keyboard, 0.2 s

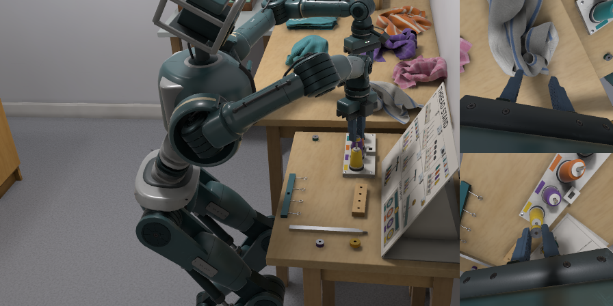R 273 899 1531, 0 100 -1, 81 1 59, 19. L 348 862 1876, 1 100 1, -88 1 -47, 46. Base. Camera 1021, -5 52 86, 100 9 0

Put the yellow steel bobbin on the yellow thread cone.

R> f1 x7
